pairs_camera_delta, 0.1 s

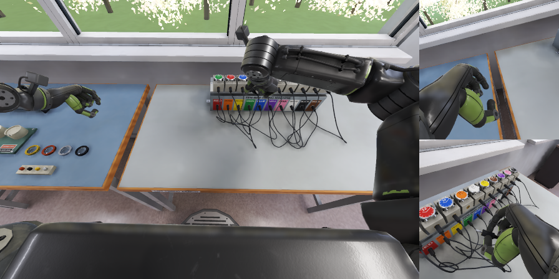R 158 -178 521, -20 24 95, 91 -32 27, 1, tips 18 34 106, 20 55 108, 7 45 63, -10 43 56, -22 42 51. L -405 -113 514, 40 40 82, 16 86 -49, 13, tips 17 -27 107, 17 -67 108, 6 -44 74, -10 -40 66, -21 -39 59. Base. Head 1 56. Camera 554, 0 -56 -83

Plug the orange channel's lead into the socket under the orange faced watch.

R: position x=+22 y=-6 z=+32 rotation rx=+0.0 ry=+5.8 rz=+7.5 grip=-1 thumb thumb_x=+1 thumb_y=+5 thumb_z=-4 index index_x=+1 index_y=-8 index_z=-5 middle middle_x=+0 middle_y=+0 middle_z=+0 ring ring_x=+0 ring_y=+0 ring_z=+0 little little_x=+1 little_y=-1 little_z=+1 | L: position x=+0 y=+0 z=+0 grip=+1 thumb thumb_x=-1 thumb_y=+0 thumb_z=+0 index index_x=+0 index_y=+0 index_z=+0 middle middle_x=+0 middle_y=+0 middle_z=+0 ring ring_x=+0 ring_y=+0 ring_z=+0 little little_x=+0 little_y=+0 little_z=+0 | base forward=+0 left=+0 turn_left=+0.0
